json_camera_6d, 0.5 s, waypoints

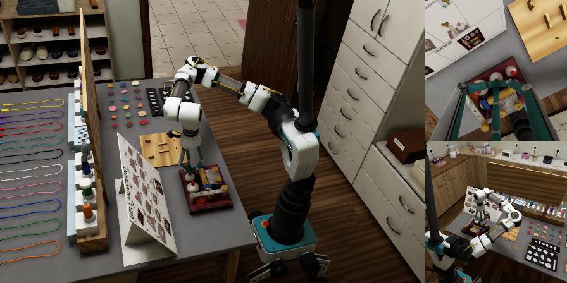R -94 116 1543, -5 74 67, 70 -45 56, 0, tips 0 -4 199, 4 4 200, -5 3 200. Base. Camera 1228, 6 -74 -67
{"arm": {"position": [-0.094, 0.116, 1.543], "rotation": [-0.714, -0.498, 0.492, 0.698, -0.453, 0.555], "gripper": 0.000, "thumb": [0.000, -0.004, 0.199], "index": [0.004, 0.004, 0.200], "middle": [-0.005, 0.003, 0.200]}, "base": [0.000, 0.000, 0.000]}

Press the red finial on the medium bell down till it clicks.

{"arm": {"position": [-0.093, 0.123, 1.549], "rotation": [-0.714, -0.496, 0.493, 0.698, -0.452, 0.556], "gripper": 0.000, "thumb": [0.000, 0.000, 0.197], "index": [-0.002, -0.001, 0.197], "middle": [0.001, 0.000, 0.198]}, "base": [0.000, 0.000, 0.000]}
